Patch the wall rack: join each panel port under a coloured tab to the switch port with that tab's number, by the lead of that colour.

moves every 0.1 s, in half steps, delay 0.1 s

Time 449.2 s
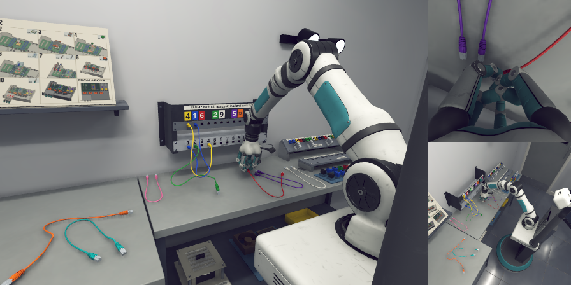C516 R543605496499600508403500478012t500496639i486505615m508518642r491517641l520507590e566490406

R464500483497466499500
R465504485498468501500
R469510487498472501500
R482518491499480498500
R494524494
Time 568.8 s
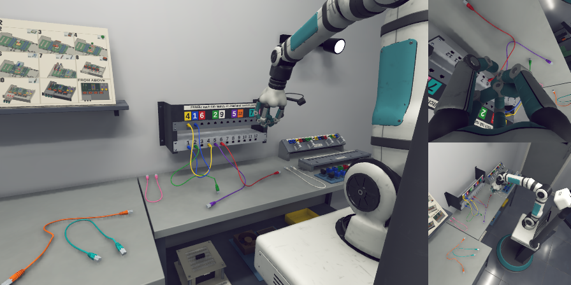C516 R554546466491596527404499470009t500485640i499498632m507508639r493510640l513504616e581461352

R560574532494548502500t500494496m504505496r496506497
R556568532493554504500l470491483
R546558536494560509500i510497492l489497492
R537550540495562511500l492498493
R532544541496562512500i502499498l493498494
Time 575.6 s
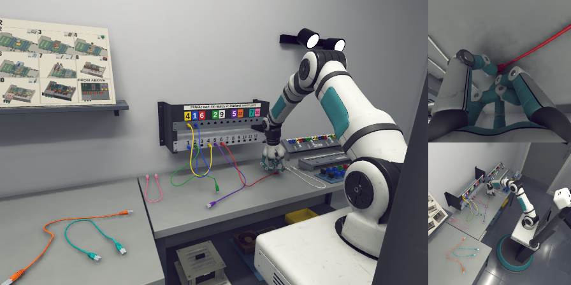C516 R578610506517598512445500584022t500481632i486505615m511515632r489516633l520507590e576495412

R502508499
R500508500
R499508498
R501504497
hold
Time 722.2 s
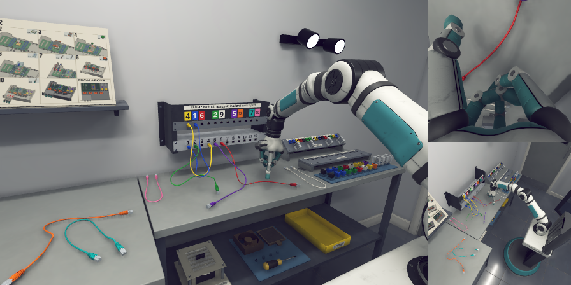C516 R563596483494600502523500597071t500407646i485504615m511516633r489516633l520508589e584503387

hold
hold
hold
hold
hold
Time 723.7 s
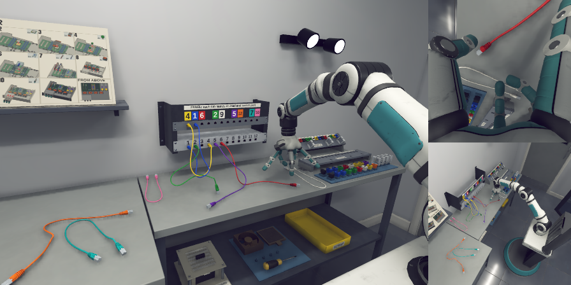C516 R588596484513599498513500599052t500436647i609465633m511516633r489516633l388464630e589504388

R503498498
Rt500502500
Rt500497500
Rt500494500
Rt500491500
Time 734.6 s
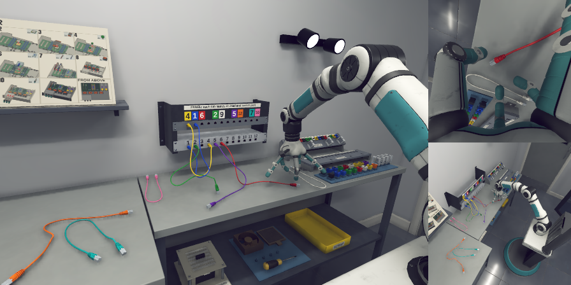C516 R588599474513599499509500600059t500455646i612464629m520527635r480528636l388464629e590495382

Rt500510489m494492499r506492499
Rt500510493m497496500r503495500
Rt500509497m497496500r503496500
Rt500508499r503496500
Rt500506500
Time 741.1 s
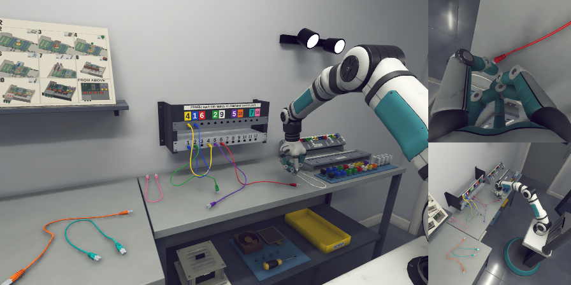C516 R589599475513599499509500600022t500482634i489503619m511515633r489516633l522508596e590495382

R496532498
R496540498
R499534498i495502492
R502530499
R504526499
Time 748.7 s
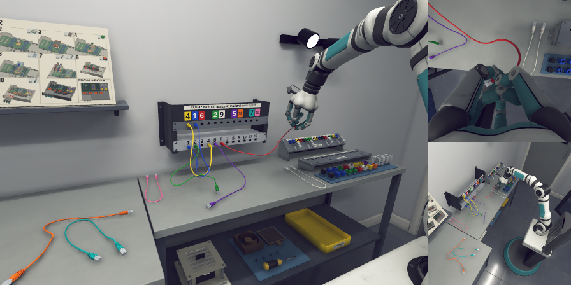C516 R584547477479594526586531460006t500500638i486504615m506515640r493516641l521507590e598474359

R501500494508526558500
R501500494509530557500
R501502494511530553500
R501500497510520532500
R501498497503508512500
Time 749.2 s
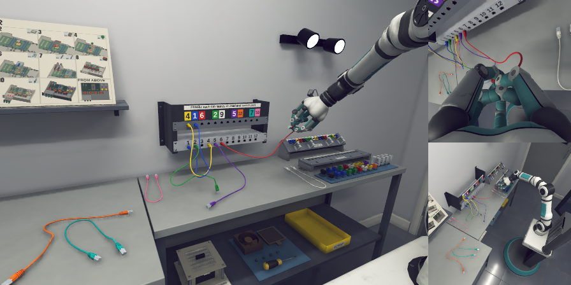C516 R583547476441568543542572445007t500501638i486504615m506515640r493516641l521507590e604471354

hold
hold
hold
hold
hold
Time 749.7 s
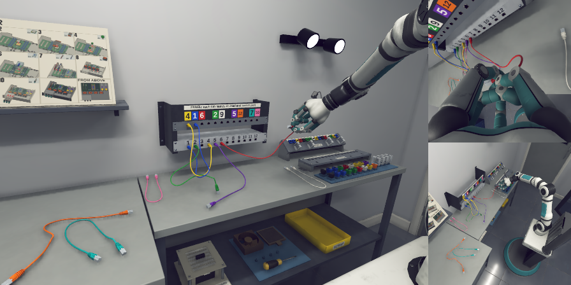C516 R583547476439564546536575444006t500501638i486504615m506515640r493516641l521507590e604471353

R499498498493518504500
R499498498487536509500
R499496496485542510500
R499498496483542511500
R498498497485542513500
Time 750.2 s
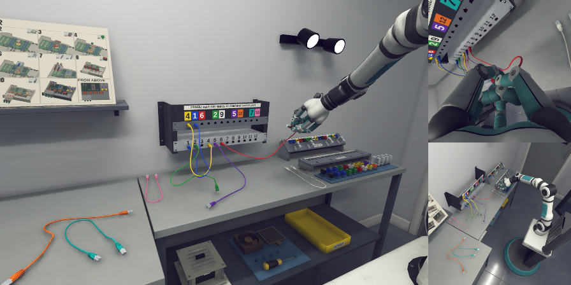C516 R583547477444565552523572435006t500500638i486504615m506515640r493516640l521507590e603469349

R498498497487538513500
R501498497493524507500
hold
hold
R501498497
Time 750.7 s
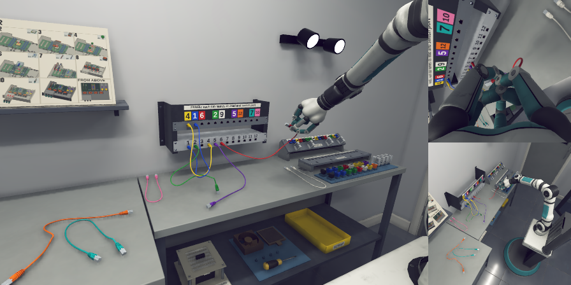C516 R583547476455566560495565425007t500501638i486504615m506515640r493516641l521507590e601467345

hold
hold
hold
hold
R502498499507476493500
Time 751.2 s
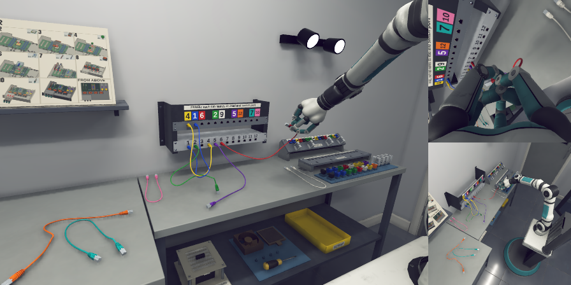C516 R583547476455566560495565425006t500500638i486504615m506515640r493516640l521507590e601467345

R502498499516452484500
R506500501522442483500
R503498501522442483500
R503496501511450473500
R502494499496458459500
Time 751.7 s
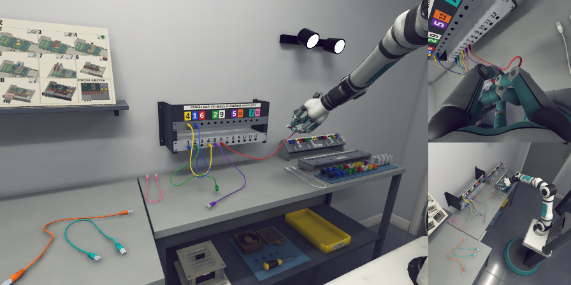C516 R583547476442565549530573439006t500501638i486504615m506515640r493516640l521507590e604470352

R500494500490464449500
R499496503492470445500
R498496501495474443500
R499496498497474442500
R500498500498472441500
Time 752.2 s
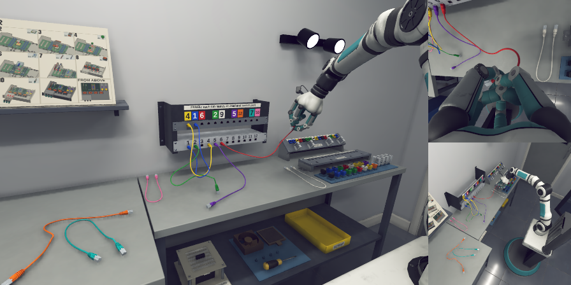C516 R583547477464589529576546454007t500501638i486504615m506515640r493516641l521507590e600473358

R500504500501468444500
R502512499504460452500
R505520497504452463500
R508526497501444473500
R509528499501440480500
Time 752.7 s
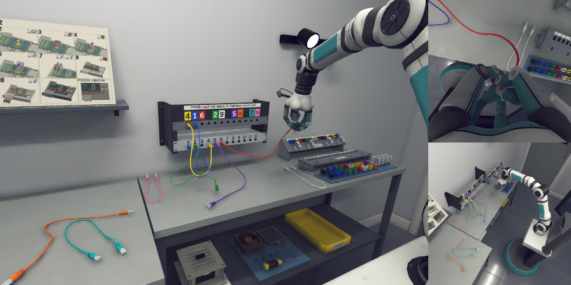C516 R584550477499597525599505485006t500500638i486504615m506515640r493516640l521507590e593475360

R506532498499438484500
R506530498497438485500
R508532497496438483500
R507538496495438486500
R507550496492438488500
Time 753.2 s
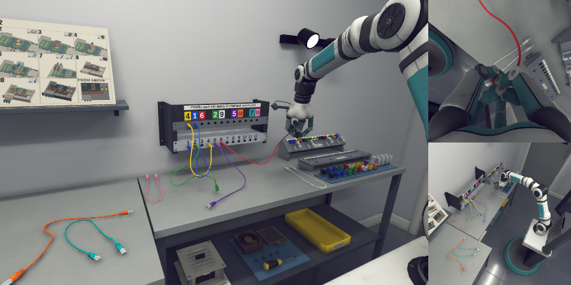C516 R586559477501597524591489541007t500501638i486504615m506515640r493516640l521507590e593476362

R508560494489440491500
R507570493487444492500
R506576491485448496500
R505578489483450497500
R505576489483452500500
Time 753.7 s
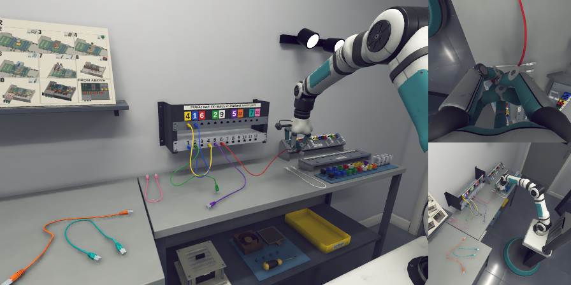C516 R587574475499599515559488580007t500501638i486504615m506515640r493516641l521507590e594482370

R500574490483456500500
R497572492481462501500
R492568491481470501500
R487562492481478501500
R488552493484486498500
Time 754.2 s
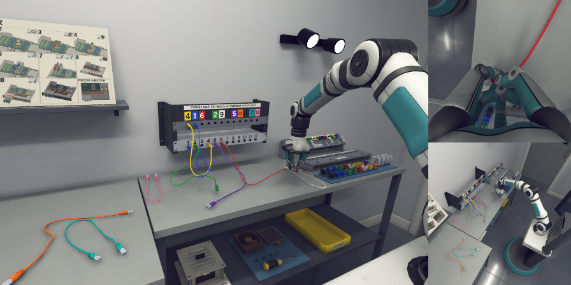C516 R587596473497600495521505598006t500500638i486504615m506515640r493516640l521507590e594494381

R492542496489492498500
R495534496494496499500
R498528497498498501500
R501526497
R501524497
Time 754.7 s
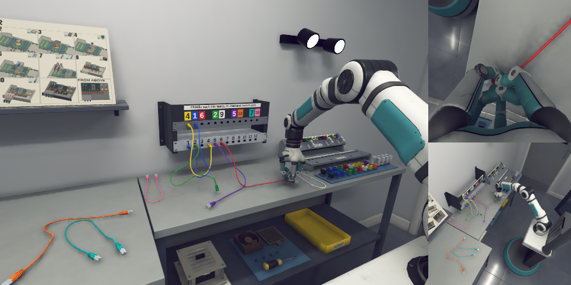C516 R585608472498599486513514598007t500501638i486504615m506515640r493516640l521507590e592503388

R502514499
hold
hold
R501498497
Rt500502498m504505499r497504499
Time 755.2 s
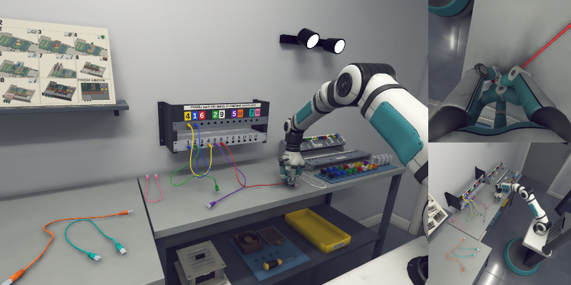C516 R585611472498599486513514598007t500501638i486504615m506515640r493516641l521507590e592504389

Rt500489503m505505500r495505502
Rm508505502r493505504
Rt500489503m506503503r495500503
Rt500489502m499495501r502494500
Rt500489502m496495501r502493501
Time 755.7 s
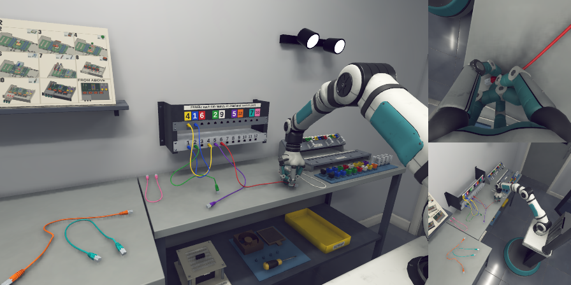C516 R585611472498599486513514598021t500490640i486504615m512520641r488520643l521507590e592504389

Rt500490501r503494500
Rt500496499m498498501r504495500
Rt500500498m500500502r505496500
Rt500503497r504499501
Rt500503497r501503502
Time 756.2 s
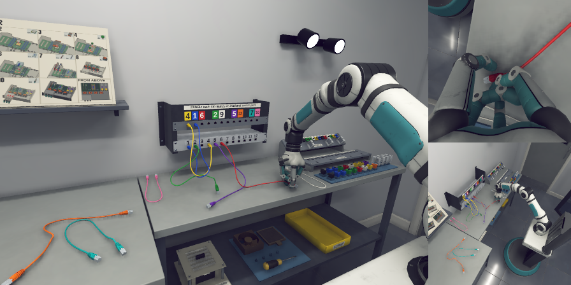C516 R585611472498599486513514598018t500480641i486504615m509515643r492512643l521507590e592504389

Rm501501502r498504501
Rm502502502r495506501
Rt500501499m502503503r495505500
Rm503503503r495505500
Rm503504503r494505501
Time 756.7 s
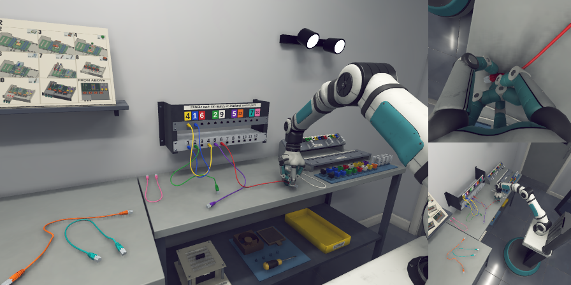C516 R585611472498599486513514598019t500483638i486504615m509515644r491515644l521507590e592504388

Rt500500501m504505503r499501501
Rm505505502r502498501
Rt500499501m505506502r505495500
R501500497t500499501r505496500
Rt500499501m503505501r505496500
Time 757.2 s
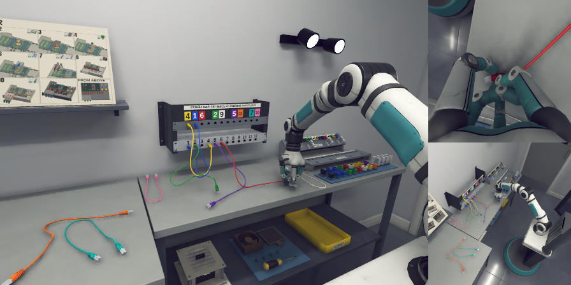C516 R585611472498599486513514598020t500483638i486504615m510516644r490516644l521507590e592504388

R499498498t500499501m502504501r502498500
R499488498t500499501m501502501r499501500
R500474500t500499502m499500501r497502500
R500462507502500496500m498496501r497502501
R500456517504500492500t500499502m497495501r498500502
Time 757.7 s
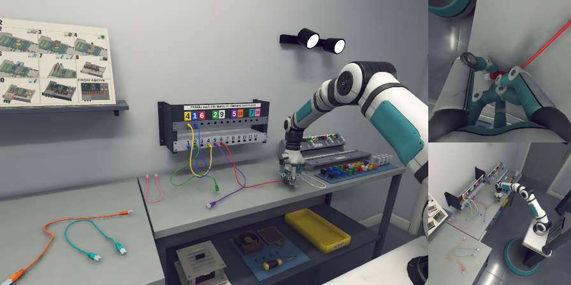C516 R585609471498599486513514598021t500482640i486504615m512519645r493513644l521507590e592503388

R497454531508498490500t500499502m498495501r499499502
R496454541510498486500t500499502
R495456547513498484500t500499502m500498500
R495456547513500484500t500498501m500499500
R497468531509500489500t500499501
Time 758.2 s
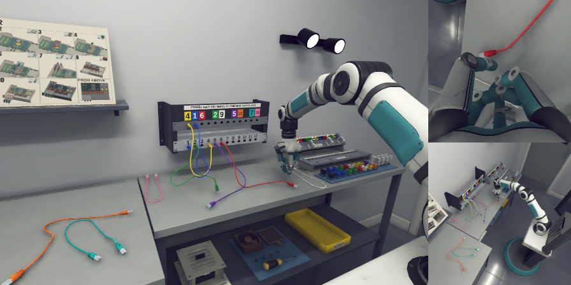C516 R584598479507599492513507599020t500480643i486504615m509514646r490514646l521507590e589504388

hold
hold
R502498499502500499500
hold
hold
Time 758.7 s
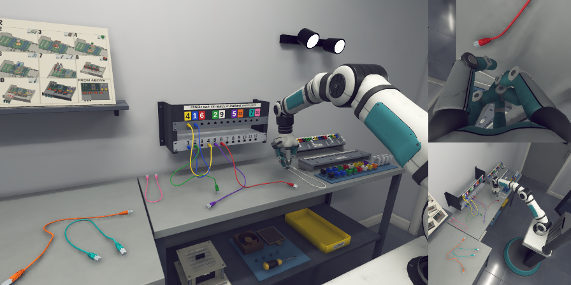C516 R584593485514599498513500599020t500479644i486504615m509513646r490514646l521507590e588505388

hold
hold
hold
hold
hold
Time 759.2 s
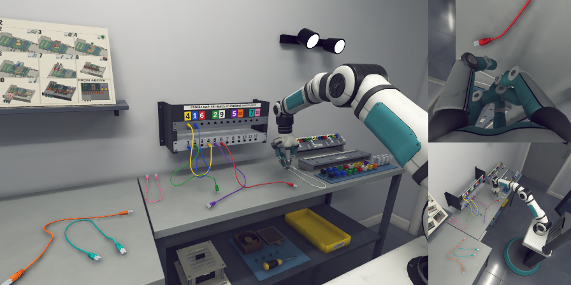C516 R584593485514599498513500599020t500479644i486504615m509513646r490514646l521507590e588505388

hold
hold
hold
hold
hold
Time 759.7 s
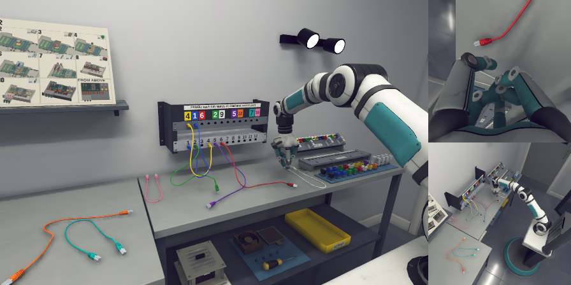C516 R584593485514599498513500599020t500479644i486504615m509513646r490514646l521507590e588505388

hold
hold
hold
hold
hold
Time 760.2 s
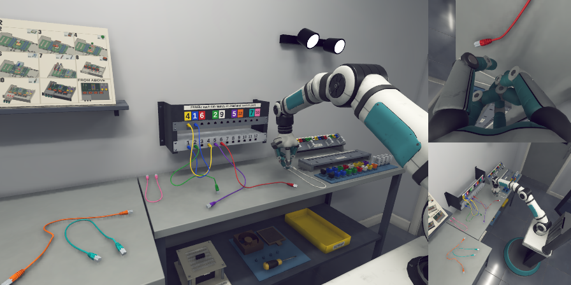C516 R584593485514599498513500599020t500479644i486504615m509513646r490514646l521507590e588505388

hold
hold
hold
hold
R505502487502514496500t500508495i511496515m495493489r505493489l488496529
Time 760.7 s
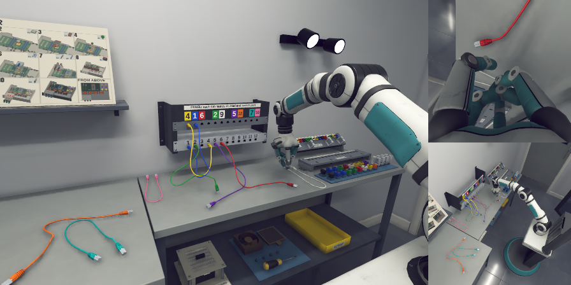C516 R584593485514599498513500599020t500479644i486504615m509513646r490514646l521507590e588505388

R510506476506530494500t500511490i566479539m497495487r503495487l438479562
R513506472507536493500t500506489i624460513m500499488r500499488l374459543
R513506472504536492500t500496495m505507497r496505496
R511508473503536491500t500494496m504505497r496506497l418474488
R510508476503534491500l470490484
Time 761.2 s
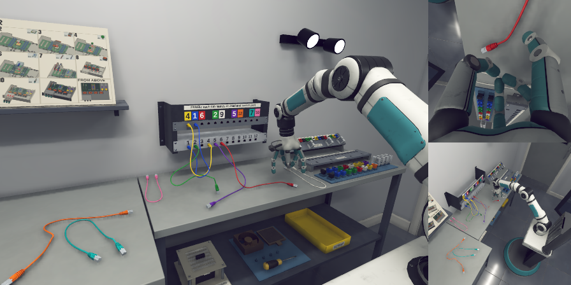C516 R586595480519598498536495593011t500487634i586472647m508511634r492511634l423475651e587500386

R506504484503520493500i509497492l489496492
R503500493l491497493
R501498497500502500500
hold
Rl497499497
